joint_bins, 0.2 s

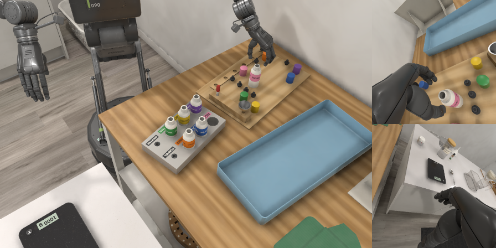R joints 119 51 -105 106 -102 71 -122, 517 -219 317, 0 0 -100, 100 0 0, 96, tips 15 -12 123, 21 106 124, 4 106 125, -13 107 122, -28 104 102. L joints 83 100 -91 109 55 -62 65, 365 585 156, 0 0 -100, -71 -71 0, 56, tips 15 -11 125, 23 -82 125, 7 -82 126, -10 -40 66, -21 -40 59. Torso joints 314. Base. Camera 1396 43 1081, -62 14 -77, 22 98 0

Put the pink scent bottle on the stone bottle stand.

128 128 128 128 128 128 128 255 128 128 128 128 128 128 128 128 128 128 128 128 128 128 128 122 126 121 126 120 138 137 149 128 128 128 128 128 128 128 128 128 128 128 128 128 128 128 128 128 128 128
